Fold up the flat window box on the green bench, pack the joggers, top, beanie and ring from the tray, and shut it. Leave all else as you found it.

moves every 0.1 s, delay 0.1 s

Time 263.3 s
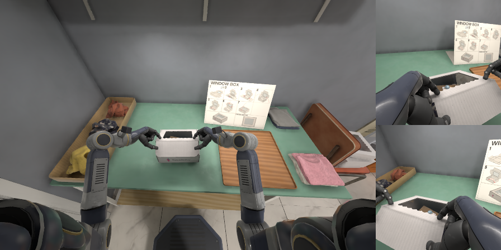C549 R508633336432573492492504600030t515516624i515578625m507543574r490541565l478540559e551637249 L462633337568573490489496401028t516483624i515423625m506457574r490460566l479460559e425634249 E500549

hold
R500500499502500499500 L500500499503500501500
R500502498506500498500 L500501498506500502500
R500504497511500498500 L501503496510499502500
R501504496514500497500 L502505495514499503500
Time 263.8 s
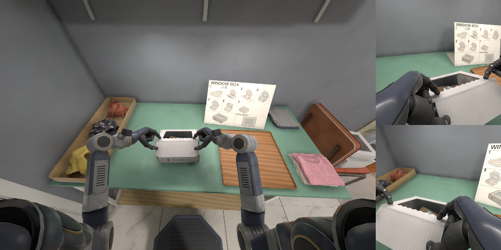C549 R508634336434575498492495600030t515516624i515577626m507543574r490541565l478540559e551637244 L462634337566575496490504401028t516483624i515423625m506457574r490460566l479460559e431636245 E500549

R501505495516500497500i501499499 L502505495517499504500
R500506496517500497500 L502505496517499504500
R500507497518501497500 L502506496517499504500
R500507497518501497500i500499500 L501507496517499504500
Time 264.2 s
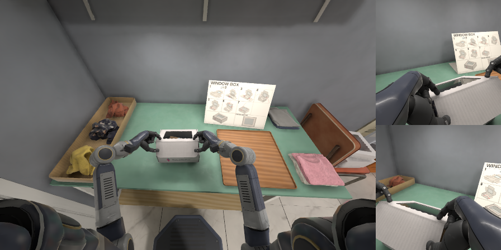C549 R508637336438576517491471595029t515516625i516577625m507543574r490541565l478540559e551637231 L462637336562577517490529405029t516483624i515423625m506457574r490460566l479460559e450637237 E500549

R500507496517500497500 L501507496517499503500
R500507496517500497500i499500500 L502506496517499503500e542491493
R500506497517501498500 L501506497518500502500e536490495
R500505499518501500500 L500506498518500501500e525491497
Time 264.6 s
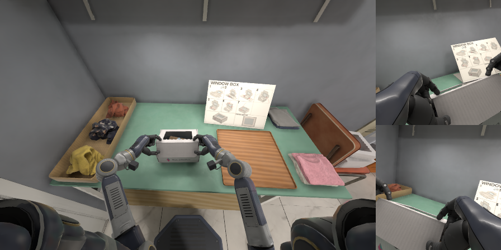C549 R508640336441572537490448585030t515516625i515577625m507543574r490541565l478540559e552634221 L463639336559572537490552415029t516483624i515423625m506457574r490460566l479460559e469633233 E500549

R500506499518500500500 L500507499517500501500e517494498
R500506499517500500500 L500506500517500501500t499501500
R500506500516500500500 L500505500517500500500
R500506500516500500500 L500506500516500500500
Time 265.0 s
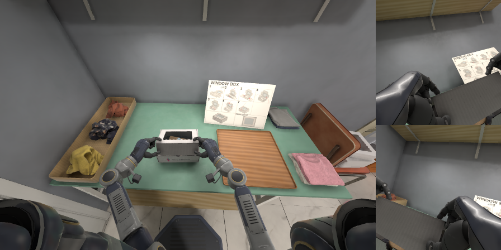C549 R508642336441560554490429569030t515516625i515577625m507543574r490541565l478540559e554633216 L463641337559560554490572431029t516484624i515423625m506457574r490460566l479460559e474631233 E500549

R500505500515500500500 L499506500514500500500
R500504500514499501500 L499505499513501500500
R500504500512499501500 L500505499511501500500t498500500
R500505498509500500500i500500501 L500506499509501500500
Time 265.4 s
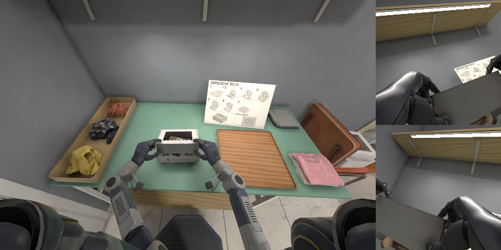C549 R509644337440548564490416554030t516516625i515577625m507543574r490541565l478540559e551633216 L463644337559548565490584447029t515484624i515423625m506457574r490460566l479460559e474631234 E500549

R500506497507500500500 L500507498507500500500
R500507497506500500500 L500507497505500500500
R500507497505500500500 L500507496505500499500t499499500
R499507497504499500500 L500507497505500500500t500499501
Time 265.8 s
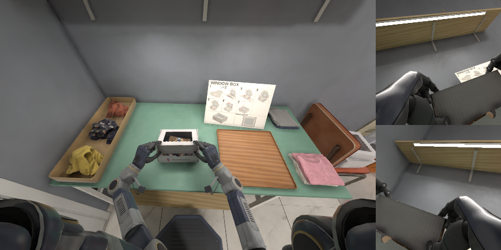C549 R509647336441542569490412546030t515516625i515578626m507543574r490541565l478540559e549633217 L462646336559542569490588454030t514484624i515423625m506457574r490460566l479460559e473632234 E500549

R500505497504500500500i501498499 L500505498504500500500
R500502498502500500500 L500502498
hold
hold
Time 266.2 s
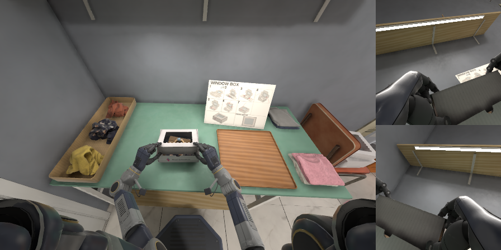C549 R509648336440540570490410543030t515516625i516578625m507543574r490541565l478540559e549633217 L462648336559539570490590457030t515484625i515423625m506457574r490460566l479460559e473632235 E500549

Lt500498499
Ri500498500
hold
Ri499498500 L500500500
hold
L500500499
hold
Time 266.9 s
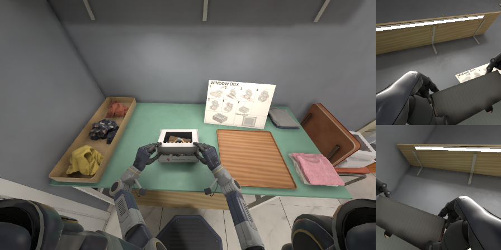C549 R509648336440540570490410543030t515516625i514577625m507543574r490541565l478540559e549633217 L462648336559540570490590457029t515483624i515423625m506457574r490460566l479460559e473632235 E500549

Lt499500500
hold
R500499499497500500500i501499500 L500499499497500500500
R500498498493500500500 L500498498493500500500
R499497497489501500500 L500497498489501500500
R499497496486501500500 L500497498486501500500
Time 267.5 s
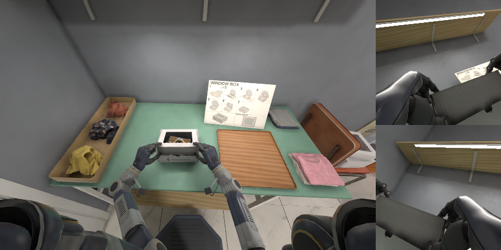C549 R509648335440545567490414549030t515516625i515577625m507543574r490541565l478540559e549633215 L462648335560545567490587451029t515483624i515423625m506457574r490460566l479460559e474632234 E500549

R499497496485500500500 L499496497485500500500e505497498
R499497497485500500500 L499496497485500500500e504498499
R499497497485501500500 L499496498485500501500
R500497496485501500500i500499500 L499497498485500501500
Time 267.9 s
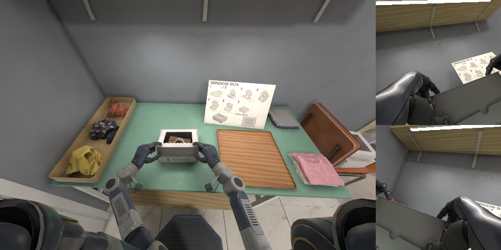C549 R508647334441559555490427567030t515516625i515577625m507543574r490541565l478540559e555632214 L462647334560559554490573433029t514483624i515423625m506457574r490460566l479460559e475631233 E500549

R500497496485500500500 L499497498485500500500t501500500
R499498497485500501500 L499498498486501499500
R500500497486500502500i500498500 L499500497487501498500
R501503497487499503500 L499503496487502497500
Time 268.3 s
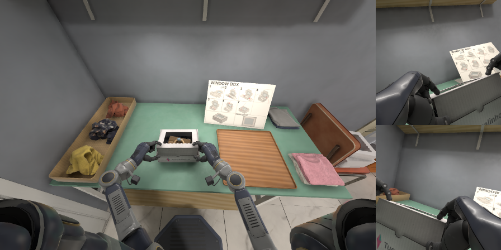C549 R508647332440569541491443582030t515516625i515578625m507543574r490541565l478540559e556632215 L462647333561569540489557418029t515483624i515423625m506457574r490460566l479460559e471632232 E500549

R501504497487498504500 L499504496487502496500
R501504497488498504500 L500504497488502496500
R501508496490498504500 L500507497490502496500
R501512495493497504500 L499512496493503496500
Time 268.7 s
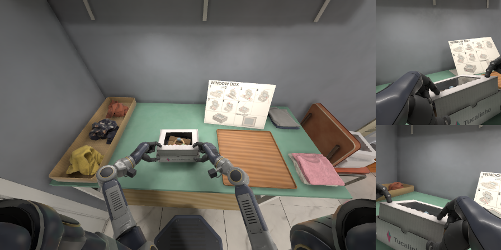C549 R508649331435571527492458591030t515516625i515577626m507543574r490541565l478540559e554634218 L462649332565572525489541409029t515483624i515423625m506457574r490460566l479460559e465634233 E500549

R500517495497497504500 L499516495498503496500
R500519496501498504500 L499519496502502496500
R500516497503499503500 L500516497503501497500
R501511498504500501500 L500511498503500499500
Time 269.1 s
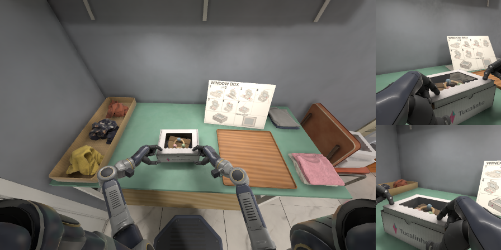C549 R508656329430568522491461592029t515516625i515577626m507543574r490541565l478540559e554633217 L462656330570568521488540409029t515484624i515423625m506457574r490460566l479460559e464635234 E500549

R500508498503500500500 L500508498503500500500
R500507499503500500500i499500500 L500506498503500500500
R500504499i500501500 L500503499
L500501499501500500500
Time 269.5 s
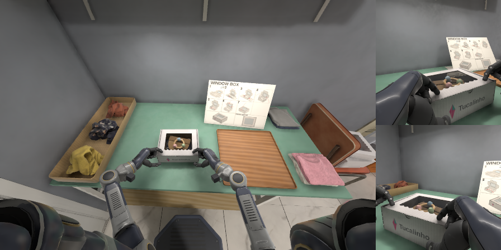C549 R508659329430566526491456589029t515516625i515576625m507543574r490541565l478540559e555633217 L462659330571566524489543411029t515483624i515423625m506457574r490460566l479460559e465635234 E500549

hold
hold
R501491499 L499490499
R503480497i499500500 L497480498
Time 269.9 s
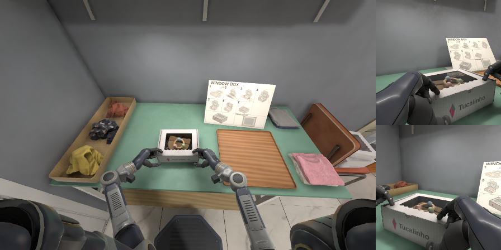C549 R508659329430566526491456589030t515516625i515577625m507543574r490541565l478540559e555633217 L462659330571566524489544411029t515484624i515423625m506457574r490460566l479460559e465635234 E500549

R508471492 L492472492e503499503
R513468486 L487469486
R519470478 L481470478
R522474472 L477473472
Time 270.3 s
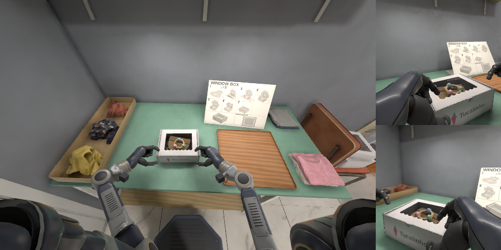C549 R513647325430566526491456589030t515516625i515577625m507543574r490541565l478540559e555631210 L457647326571567524489544411029t515483624i515423625m506457574r490460566l479460559e467634235 E500549

R522477471 L477477471
R520480474e502487478 L479480474
R516484480 L484485480
R511489486 L488489486
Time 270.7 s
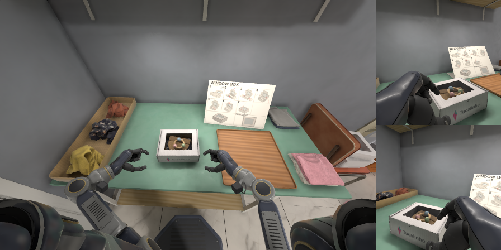C549 R522638313430567526492456589030t515516625i514577625m507543574r490541565l478540559e555625201 L448638315571567524489544411029t515483624i515423625m506457574r490460566l479460559e466634237 E500549

R506494493 L494494492
R502498497 L498498497
hold
hold
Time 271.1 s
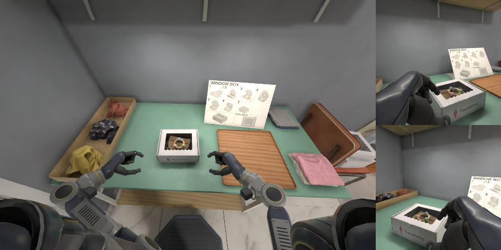C549 R524636311430566526491456589030t515516625i514577625m507543574r490541565l478540559e554624199 L445636312571566524489544411029t515483624i515423625m506457574r490460566l479460559e465635237 E500549

hold
hold
hold
hold
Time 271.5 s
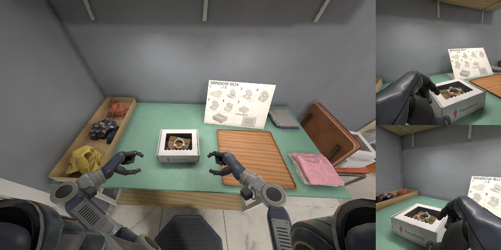C549 R524636311430566526491456589030t515516625i515577625m507543574r490541565l478540559e554624199 L446636312571566524489544411029t515483624i515423625m506457574r490460566l479460559e465635237 E500549

hold
hold
hold
hold
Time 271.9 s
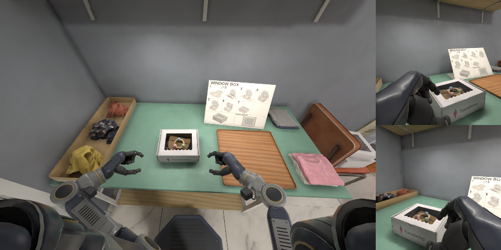C549 R524636311430566526491456589030t515516625i514577625m507543574r490541565l478540559e554624199 L446636312571566524489544411029t515483624i515423625m506457574r490460566l479460559e465635237 E500549

done
